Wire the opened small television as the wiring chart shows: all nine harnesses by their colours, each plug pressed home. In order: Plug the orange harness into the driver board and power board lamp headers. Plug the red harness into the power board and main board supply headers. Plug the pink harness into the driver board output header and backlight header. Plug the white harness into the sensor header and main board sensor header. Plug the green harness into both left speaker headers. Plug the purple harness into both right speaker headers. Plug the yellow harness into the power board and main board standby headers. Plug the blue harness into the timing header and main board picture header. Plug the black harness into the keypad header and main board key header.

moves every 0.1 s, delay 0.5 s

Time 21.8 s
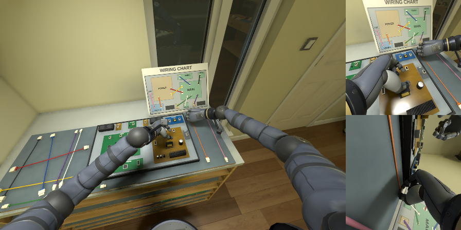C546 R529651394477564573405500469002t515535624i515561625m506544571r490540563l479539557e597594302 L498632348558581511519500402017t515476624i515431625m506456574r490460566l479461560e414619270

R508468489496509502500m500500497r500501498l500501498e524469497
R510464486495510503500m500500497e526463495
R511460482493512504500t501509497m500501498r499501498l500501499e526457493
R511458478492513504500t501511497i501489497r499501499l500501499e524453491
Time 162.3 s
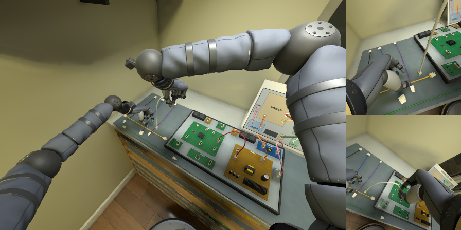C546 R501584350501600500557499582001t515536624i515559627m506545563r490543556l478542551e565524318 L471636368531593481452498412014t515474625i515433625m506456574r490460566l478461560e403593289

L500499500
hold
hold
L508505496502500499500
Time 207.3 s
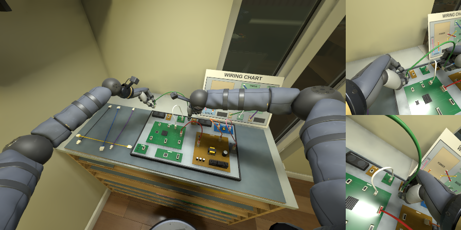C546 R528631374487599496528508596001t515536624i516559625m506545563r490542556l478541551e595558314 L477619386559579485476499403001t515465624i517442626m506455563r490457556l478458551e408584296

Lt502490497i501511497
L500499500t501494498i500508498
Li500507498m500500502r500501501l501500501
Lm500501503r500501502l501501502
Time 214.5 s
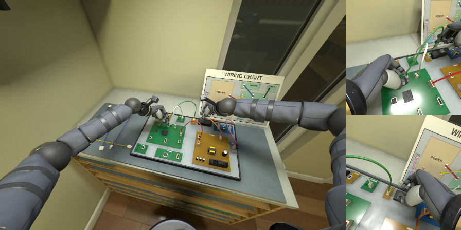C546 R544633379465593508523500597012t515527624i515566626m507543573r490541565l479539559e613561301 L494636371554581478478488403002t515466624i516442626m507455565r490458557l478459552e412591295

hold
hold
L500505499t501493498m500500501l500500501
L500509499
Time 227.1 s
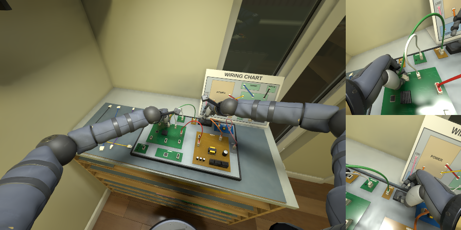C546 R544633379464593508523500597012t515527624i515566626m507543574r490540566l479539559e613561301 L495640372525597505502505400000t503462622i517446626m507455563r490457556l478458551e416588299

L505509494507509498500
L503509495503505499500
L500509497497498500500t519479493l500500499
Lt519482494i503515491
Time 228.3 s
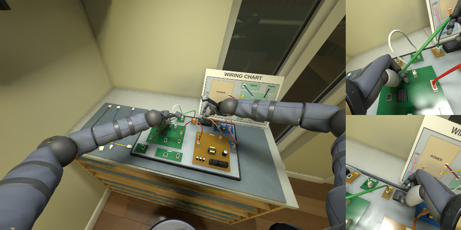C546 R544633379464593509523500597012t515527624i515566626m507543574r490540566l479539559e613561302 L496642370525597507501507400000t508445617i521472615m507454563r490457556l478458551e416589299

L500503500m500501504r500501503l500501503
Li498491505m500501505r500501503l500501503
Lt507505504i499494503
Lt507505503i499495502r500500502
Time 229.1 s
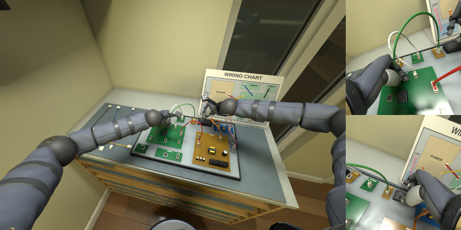C546 R544633379464593508523500597012t515527624i515566626m507543574r490540566l479539559e613561301 L497641371525596508501508400000t508447619i519464620m507456567r490459561l478460556e416588299

Lt508499501i500499501m500500501
R499498500 Lt508501502i500497502r499500499
R496494500500499500500 Lt508505503i499494503m500501502
R492487500500497499500 Lm500501503r500500501l500500501
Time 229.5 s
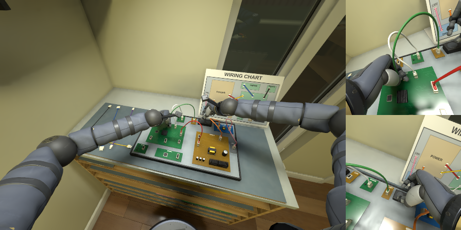C546 R544633379464593508523500597012t515527624i515566626m507543574r490540566l479539559e613561301 L497641371525597508501508400000t508446619i520466618m507456567r490459562l478460556e416588299

R487476499500494497500
R482466498500491495500 Lt508503503i500498501
R478458498500489495500e492476508 Lt507505503i499496501e500501499
R475455498500489494500e489473509
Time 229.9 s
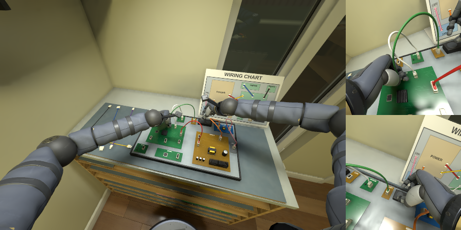C546 R544633379464593508523500597012t515527624i515566626m507543574r490540566l479539559e613561301 L497641371525597508501508400000t508446619i519464620m507455566r490459561l479460555e416588299

R474456497500489494500e486475510 Lt508504503i500498501
R471461496499489495500 Lt508502502i500499500
R468471495499490495500 Lt508501502r500500499
R465483494500491495500 Lt508500501i500501500m500501501l500500499
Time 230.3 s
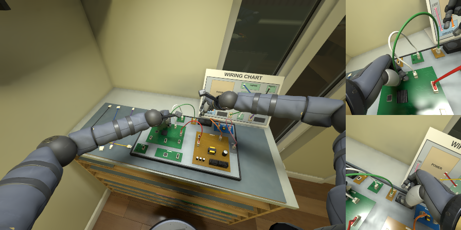C546 R538621378468595505513499599012t515527624i515566626m507543574r490540566l479539559e611553304 L496641371525597508501508400000t508447619i519463620m507456567r490459562l479460556e416588299

R466496494500491496500 Lt508499501
R472506495500493497500e482497511 Lt508498500i500501500m500500499
R482509496500495498500 Lt508498500r500500499
R491507498500496499500 Lt508496499i500503498l500499499
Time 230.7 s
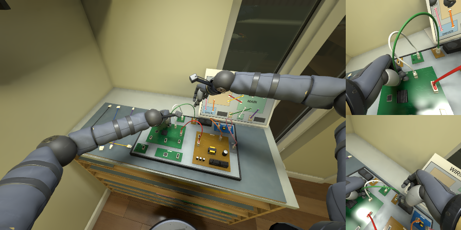C546 R526603377476597500496499600012t515527624i515566626m507543574r490540566l479539559e605544308 L497641371525596508501508400000t508447619i519464620m507456568r490459562l479460556e416588299

R497504499 Li501505497m500501499r500499499
R499501500500500500500 Lt509495499r499499499
R500500501 Lt509494498i501504498r499499499l501500499
Lt509493498i501505497m500500498r500500499
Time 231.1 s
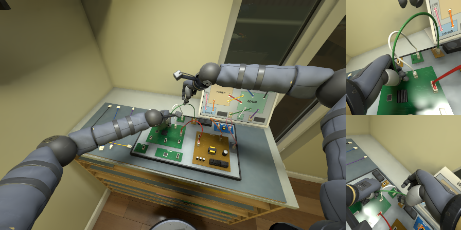C546 R513602374482598498485499599012t515527624i515566626m507543574r490540566l479539559e597543313 L497641371525596507501508400000t508446619i519464619m506455568r490459561l478460555e417588299

Lt509492497i501506496r500500499
Lt509491497i502507495r500500499l500500499
Lt509490496i501507496r500499499
Lt509489496i501506496m500500498r500499498l500499499
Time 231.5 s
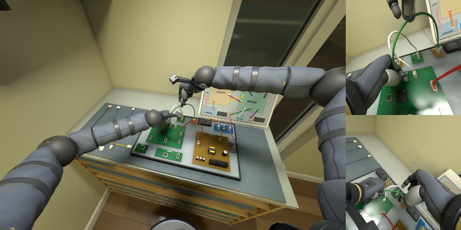C546 R511603373482598497482500598012t515527624i515566626m507543574r490540566l479539559e596543314 L497642370525597507501508400000t508446618i520467618m506456567r490458560l478459554e416589299

R500501502 Lt510489495i502508495l500499499
Lt510488495i502509494
Lt510487494i502509494m500501498l500500499
Lt509491496i501506496
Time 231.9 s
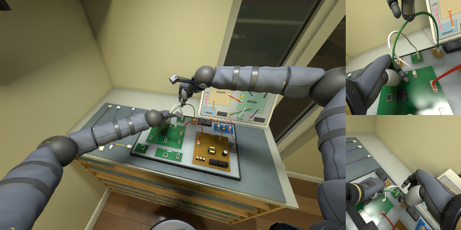C546 R512603373482598497482500598012t515527624i515566626m507543574r490540566l479539559e596543314 L497642370525597507501507400000t508445618i520469617m506455566r490458558l478459553e416589299

Lt508496499i500501499
R500501500 Lt508501502i499496502m500501500r500500501l501500501
R499507497 Lt508500502i499497502m500501501r500501502l501501502
R498514494499500499500 Li500497502
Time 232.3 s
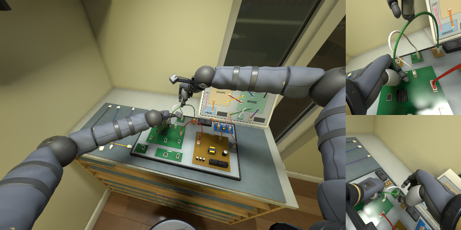C546 R512603374482598497482500598012t515527624i515566626m507543574r490540566l479539559e596543314 L497642370525597507501507400000t508445618i520469617m506454565r490457557l478458552e416589299

R497517495 Lt508499501i501500500m500501501
R497515498t500501500i500497500 Lt509498500i501504498m500501501
R498510500t500504500i501494500 Lt509497499i501505497
R499505501 Lt509496499
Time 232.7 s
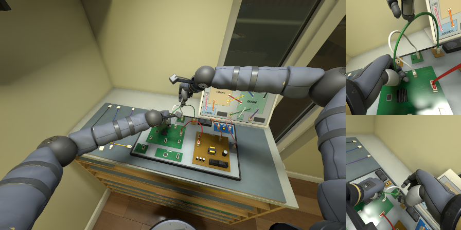C546 R511604373482598497482499598012t515527624i515566626m507543574r490540566l479539559e596544314 L497642370525596507501507400000t508445618i519466619m506455565r490458558l478459552e416589299

Rt500504500i501494500 Lt509495498i501505497
Rt500503500i500494500 Lt509494498i501504497
Rt500503500i500494500 Lt509493498i501505497m500500499r500500499
Rt500503501i501494500 Lt509492497i501505497l500499499
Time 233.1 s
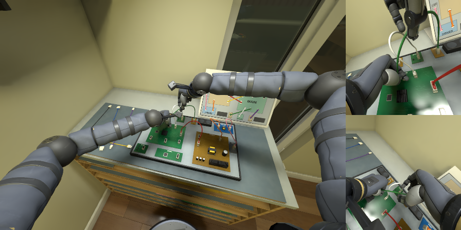C546 R510610371483599496482501598011t515528624i515564626m507543574r490540566l479539559e595547315 L497641370525596507501508400000t508445619i520465619m506455566r490458559l479460553e416588299

Rt500504500i501494499 Lt509493498i501504498r500499499
Rt500505500i501493498 Lt509495499i501503499
Rt500506500 Lt508501501i499498501l501500501
Lt508502502i500498501m500501501r500501501l501501501
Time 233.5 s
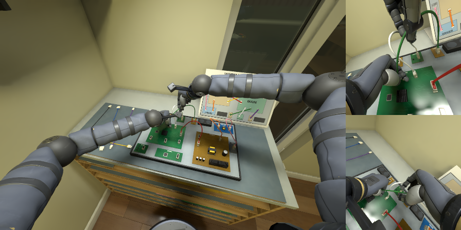C546 R510611372483599497482500598002t515533624i516557626m507543574r490540566l479539559e595547315 L497642370525597507501507400000t508445618i520468617m506456566r490458559l479460553e416589299

Rt500506500 Lt508500501i500499500m500501502r500501502
Rt500508499 Lt509502502i500498501l500500501
Lt508505504i499496502m500500502l500500501
Rt500505499i500499500 Lt508504503i499498501r500500501l500500501
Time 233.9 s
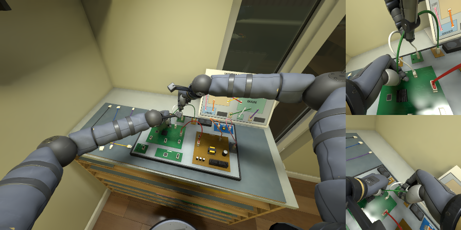C546 R510611372483599496482500598000t515538625i517550625m507543574r490540566l479539559e595547315 L497642370525596507501507400000t508445618i519466619m506455565r490457558l478459552e416589299

Rt501507497i501495498r500500499 Lt508502502i500499500m500500502
Rt501512495i502489496m500500497r500500497l500500497 Lt508501501i500501499
Rt501514494i502487495 L500502500t507506503i499495502m500500502r500501501l501500501
Rt501514495m500500497r500500497 L500499500t506517505i497480507m500501504r500501503l500500502
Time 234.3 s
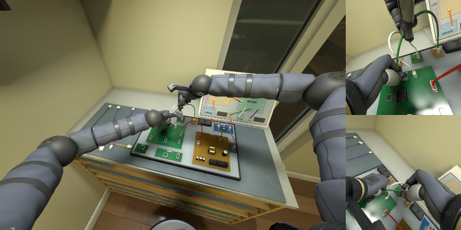C546 R510611372483599496482500598000t515541625i517551625m507544574r490540566l479539559e595547315 L497642370525596507501507400000t508445618i519464620m506456566r490458559l479459554e416588299

Rm500500497r500500497l501501498 L501498500t504526505i496470507m500501505r500501505
Rm500500497r500500497l501501498 L502498499t505526505i496468506m500499504r500501505l500500502
Rm500500497r500500497l500501498 L503498498i497475503m500500504r500500502
R500500499m500500497r500500497l500500498 L502498499t505511502i499490500m500500502r500500501l500500502
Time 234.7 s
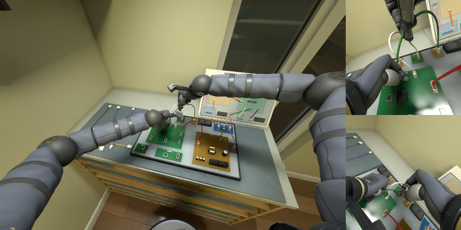C546 R510611372483599496482501598000t515542625i517551625m507544571r490540564l479539557e595547315 L497641370525597507501507400000t508446619i520465619m506456567r490459560l479460555e416588299

Rm500500497l500500498 L501496500t503503500i500498500
Rm500500497r500501498l500501498 L500496500i500501500
R500500500l500501498 L499494500l501501501
Rm500501498r500501499 L499493501
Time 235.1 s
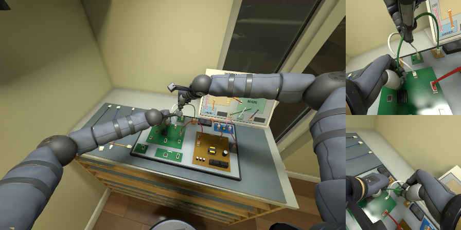C546 R510611371483599496482501598000t515542625i517551625m507544568r490540561l479540555e595547314 L497641370525597507501507400008t512469624i516436625m506456572r490460566l478460557e417588299

Rr500501499l500501499 L497491501499502498500
L495490501497505496500
Rr499501499 L489490503497507495500
Rr499501499 L482492505496508494500
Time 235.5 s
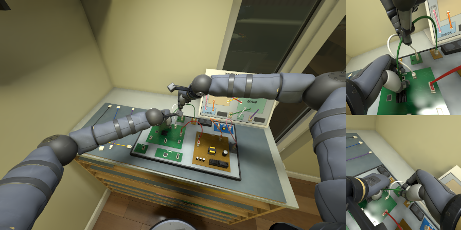C546 R510611371483599496482501598000t515542625i517551625m507544564r490540558l479541552e595547314 L498639370525597507501507400015t515474624i516431625m506456574r490460566l478460559e417587299

Rr500502499 L478496506496508494500
L477500506497507494500e483492494
Rr500501500 L483502505498504496500
L490502503
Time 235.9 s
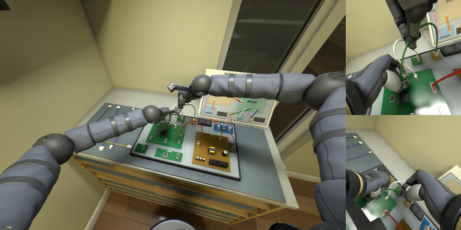C546 R510611371483598496482501598000t515542625i517551625m507545563r490542556l478542551e595547314 L495635370530595502495504400015t515474624i516431625m506456574r490460566l479461559e413585299

hold
L499500500
hold
hold
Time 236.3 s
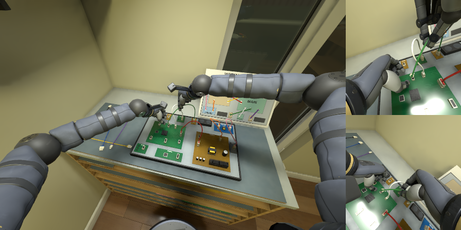C546 R510611371483599496482501598000t515542625i517551625m507545563r490543556l478542551e595547314 L487634373537593495485500401015t515474624i516431625m506456574r490460566l479461559e406582296

L500501499502499499500t500499500i500502500
L501501498503496498500t500498500
L501502496505493497500t500493499i500507499m500500498r500499498l500500498
L501502495508490495500t500499500i500501500m500500501r499500500l500501500
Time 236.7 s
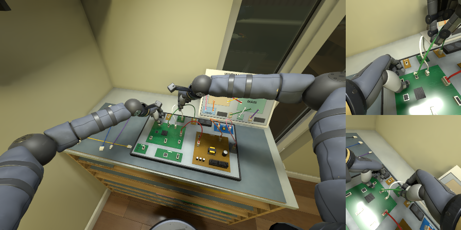C546 R510611371483599496482501598000t515542625i517551625m507545563r490543556l478542551e595547314 L486635373537593495485500401015t515474624i516431625m506456574r490460566l479461559e405582296

L502503494509488494500t500496499i500505499m500500499r500500499l500500499
L503503494509488494500t500503501i500498501m500500501r500500501l500500501
L503503494509488494500m500500501l500500501
L503503494509487494500
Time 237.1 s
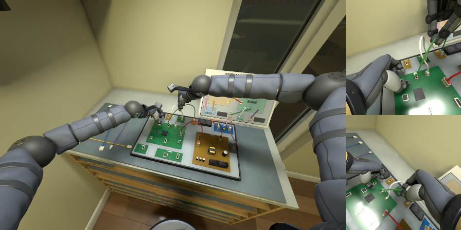C546 R510611371483599496482501598000t515542625i517551625m507545563r490543556l478542551e595547314 L486635372540592501491505401011t515471624i516434625m506456573r490460566l479461559e404585294

L503503494510487494500i499499500
L503503494510487494500e510528483
L503504494509487494500
L504504495509488494500
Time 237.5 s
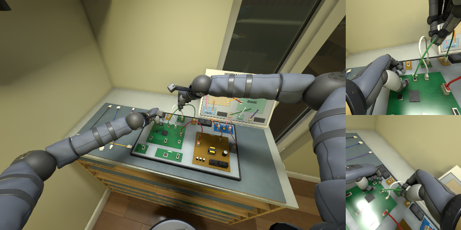C546 R510611371483599496482501598000t515542625i517551625m507545563r490543556l478542551e595547314 L487636371546586520510518402011t515472624i516435626m506457574r490460566l479461559e403596287

L504503495509488495500
L504503495509489495500
L502502496507491496500
L501502497504494497500
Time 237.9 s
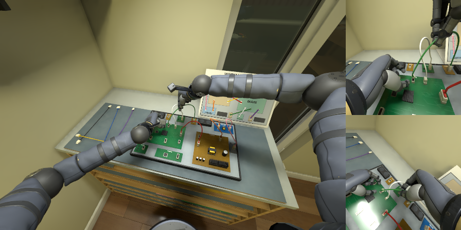C546 R510611371483599496482501598000t515542625i517551625m507545563r490543556l478542551e595547314 L489637369547577543533530411013t515473625i515434626m506457574r490460566l479461559e407608279

hold
L500501500501499500500
hold
hold
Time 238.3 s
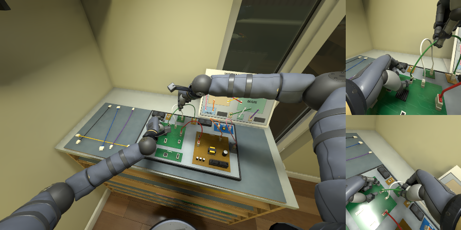C546 R510611371483599496482501598000t515542625i517551625m507545563r490543556l478542551e595547314 L490638368545568557546537419013t515473625i515434626m506457574r490460566l479461559e414617273

hold
L506503503502500501500
L511506507505500502500
L512506507
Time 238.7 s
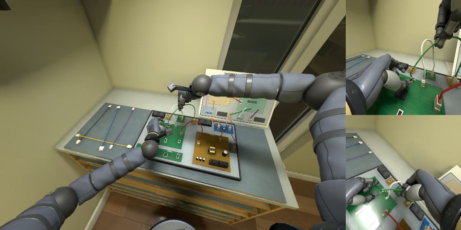C546 R510611371483599496482501598000t515542625i517551625m507545563r490543556l478542551e595547314 L490638367544567560549538422013t515473625i515434626m506457574r490460566l479461559e416619271

L510505506t500495500i501505500
L506503504t500494500i501506500
L502501502i501506500
L500500501t499495500i500506500
Lt499495500i500506500e499498502
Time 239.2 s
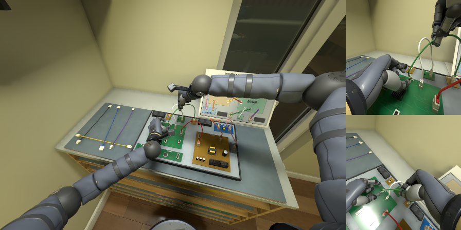C546 R510611371483599496482501598000t515542625i517551625m507545563r490543556l478542551e595547314 L493639369543565563548542423013t515473625i515434626m506457574r490460566l479461559e420620272

Lt499494500i500503500
Lt500496498i501505498
Lt500492497i501509497m500500498r500500498l500500499
Lt500488496i502513495m500500497r500500497l501500497
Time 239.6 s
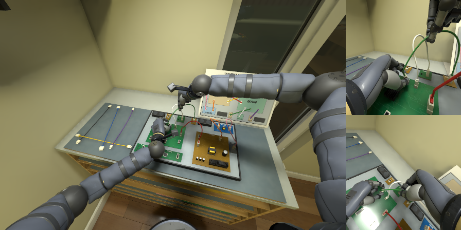C546 R510611371483599496482501598000t515542625i517551625m507545563r490543556l478542551e595547314 L495640371543565563548542423004t516468625i516440626m506457574r490460566l479461559e422620273

L499497500t500489496i502511496m500500497r500500497
L499494500t500493498i501507498m500500497r500500497l501499497
L500495500t500494498i501505498m500500497r500500497
Lm500500497r500500497l500499498
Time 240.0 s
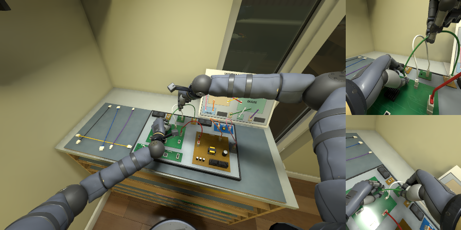C546 R510611371483599496482501598000t515542625i517551625m507545563r490543556l478542551e595547314 L495640371543565563548542423002t516466625i516442626m506456574r490460566l479461559e422620274

Li501506498m500500497r500499498
hold
hold
L500499500499501501500i501507498
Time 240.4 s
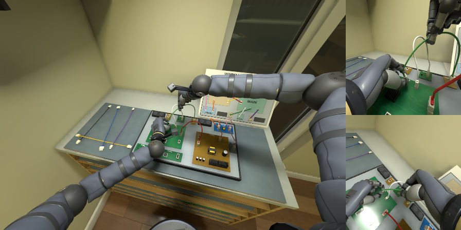C546 R510611371483599496482501598000t515542625i517551625m507545563r490543556l478542551e595547314 L495639371543565563548542423001t515466624i516442626m506456570r490460562l479460556e421619274

L500498500497503503500m500500499r499499499l500500499
L500496501494505505500t501493498
L500495501491508508500
L500494501490509509500t501492498i501507498
